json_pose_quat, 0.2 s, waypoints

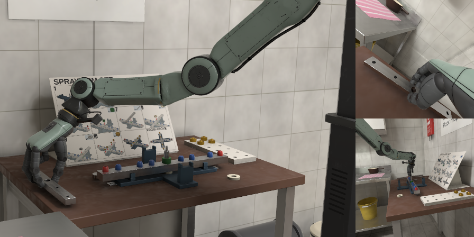R 523 544 31, 1 0 -100, -3 100 0, 22, tips 20 36 148, 31 76 150, 8 77 150, -13 50 69. Base. Camera -860 998 487, 83 -52 -19, -53 -85 3
{"arm": {"position": [0.523, 0.544, 0.031], "rotation": [0.003, -0.015, 1.000, 0.001], "gripper": 0.022, "thumb": [0.020, 0.036, 0.148], "index": [0.031, 0.076, 0.150], "middle": [0.008, 0.077, 0.150], "ring": [-0.013, 0.050, 0.069]}, "base": [0.000, 0.000, 0.000]}

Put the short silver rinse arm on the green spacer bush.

{"arm": {"position": [0.521, 0.523, 0.052], "gripper": 0.007, "thumb": [0.023, 0.066, 0.137], "index": [0.029, 0.059, 0.144], "middle": [0.007, 0.061, 0.143], "ring": [-0.013, 0.051, 0.068]}}
